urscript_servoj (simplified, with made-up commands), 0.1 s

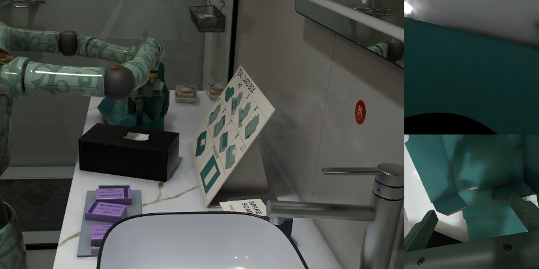R joints 101 26 -83 83 137 -123 14, 551 -127 77, -16 2 -99, 98 -6 -16, 110. L joints 98 10 -88 69 116 -106 90, 593 31 15, 1 0 -100, -7 -100 0, 95. Torso joints 198. Base. Camera -17 -1657 658, 43 82 -37, 89 -45 5
right: servoj([1.7686, 0.4608, -1.4489, 1.4563, 2.3988, -2.1496, 0.2442])
right: rq_move(0)
left: servoj([1.7071, 0.1666, -1.5422, 1.2120, 2.0314, -1.8537, 1.5637])
left: rq_move(34)
set_torso([0.198])
set_base([0.000, 0.000, 0.0000])

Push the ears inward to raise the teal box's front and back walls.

right: servoj([1.7467, 0.4800, -1.4424, 1.5135, 2.3350, -2.1191, 0.2485])
left: servoj([1.6861, 0.1576, -1.5513, 1.1953, 2.0045, -1.8370, 1.5536])
left: rq_move(32)
set_torso([0.196])
set_base([0.000, 0.000, 0.0001])
